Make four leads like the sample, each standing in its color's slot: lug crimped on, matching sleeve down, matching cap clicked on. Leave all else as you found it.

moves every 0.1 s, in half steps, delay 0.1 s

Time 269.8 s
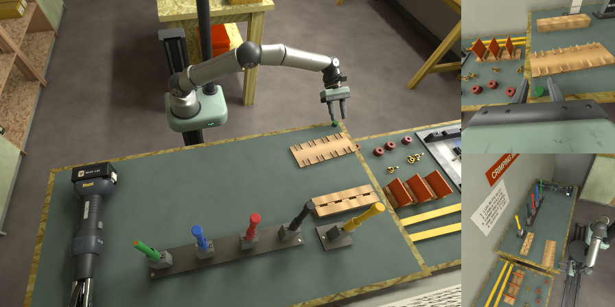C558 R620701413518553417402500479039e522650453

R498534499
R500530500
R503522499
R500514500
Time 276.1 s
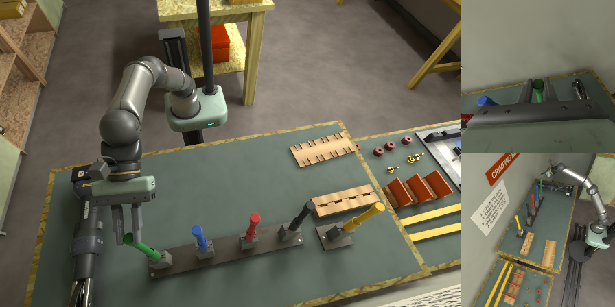C558 R451630273508553416400500491022e438633406

R500500500
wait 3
R500508500
R503516499
R501516498
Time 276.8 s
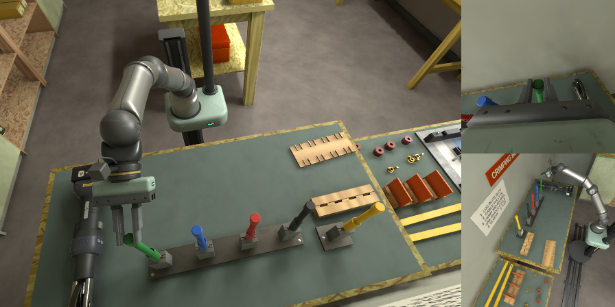C558 R452632273508553416400500491022e438632407

R500514500
R500516500
R502516501
R500512500
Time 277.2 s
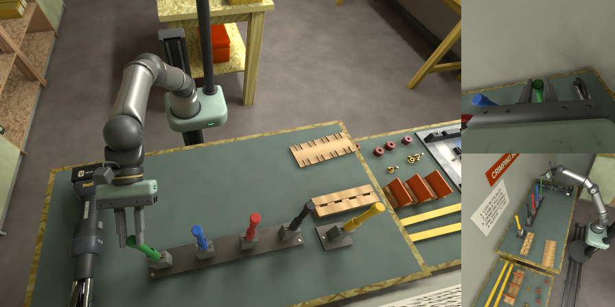C558 R452635273508553416400500491022e438631408

hold
hold
hold
R501508498
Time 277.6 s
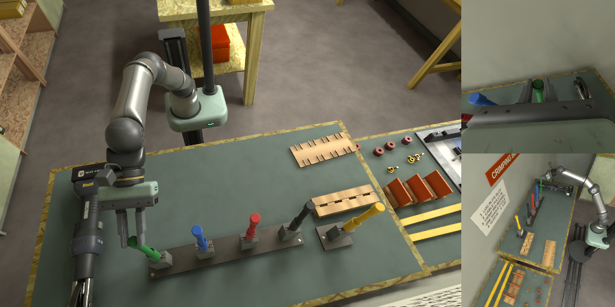C558 R452636273508553416400500491022e437630409

R502518497
R500520496
R499516497
R500516500
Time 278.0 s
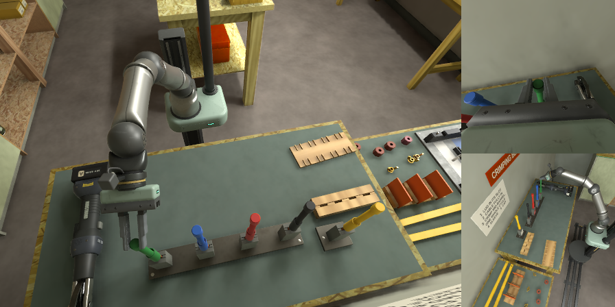C558 R452639272508552415400500491022e437630409

R499520497
R499522497
hold
R500514496
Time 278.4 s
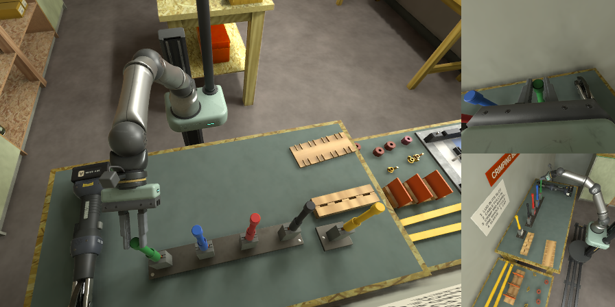C558 R452639273508551415400500491022e437629410

R500506493
R501496494
R501490498
R500486500
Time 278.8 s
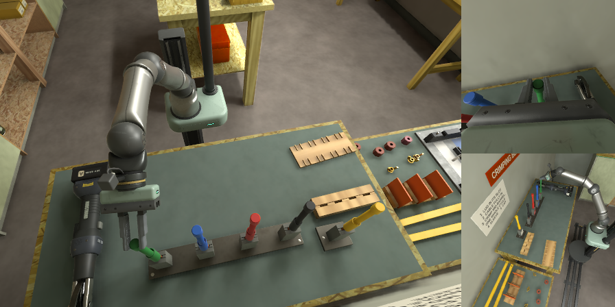C558 R452638272508553416400500491022e437631408

hold
hold
hold
hold
R500506500
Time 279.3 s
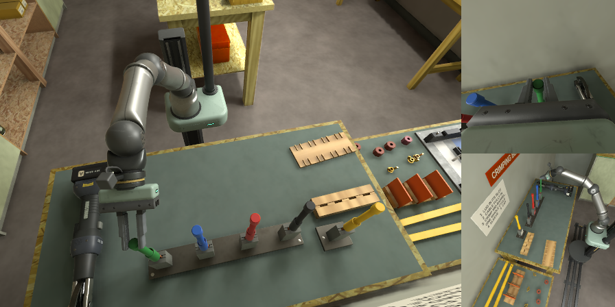C558 R452637272508553416400500491022e438631408

R500514500
hold
R499502502500500500517
hold
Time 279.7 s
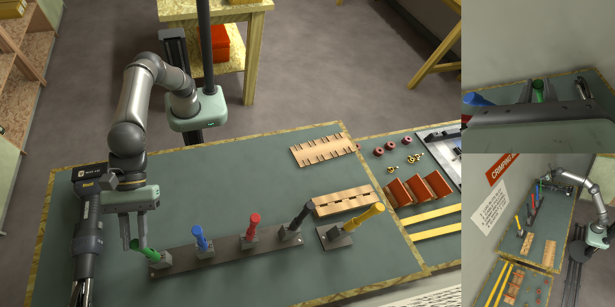C558 R452639272508553416400500491037e437630409

hold
hold
R501498503
R500490516
R496478535
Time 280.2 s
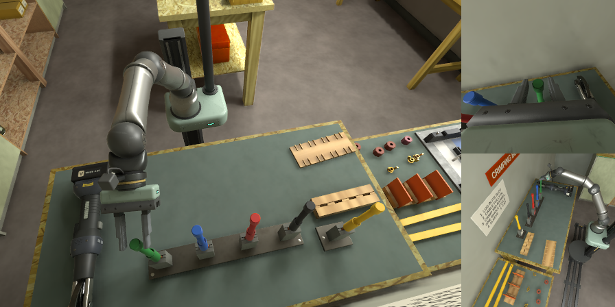C558 R452639273508553416400500491039e437629410

R493466556
R491464571
R487466582
R485470586
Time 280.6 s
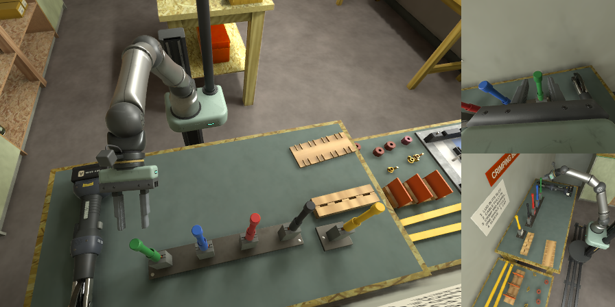C558 R450632286508553415400500491039e436619426

R485474581
R485480573
R488484556
R491490539
